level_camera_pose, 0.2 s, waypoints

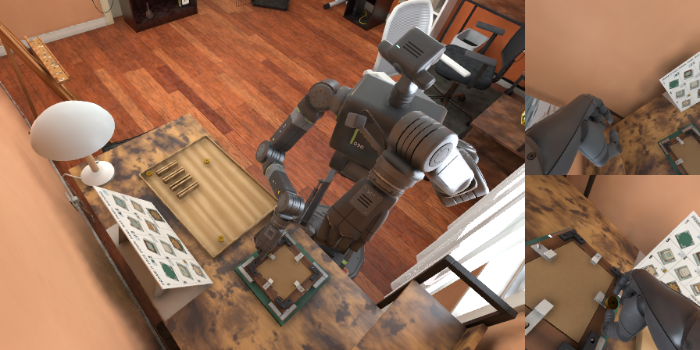R 111 1090 452, 0 100 0, -67 0 -75, 17, tips 17 24 107, 17 69 108, 7 43 72, -10 40 63, -22 40 56. L 176 524 258, 0 100 0, 75 0 66, 6, tips 17 -32 106, 18 -62 108, 6 -43 74, -10 -41 66, -22 -39 59. Base. Camera 1145, 7 81 59, 100 -8 0
R528772363500600500433500425017t500500500i500500500m500500500r500500500l500500500 L544631314500600500575500566006t500500500i500500500m500500500r500500500l500500500 B500500500

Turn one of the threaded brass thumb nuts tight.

R528772363500600500477500403017m500500502r500500502l500500501 L544631315500600500575500566006t500500501
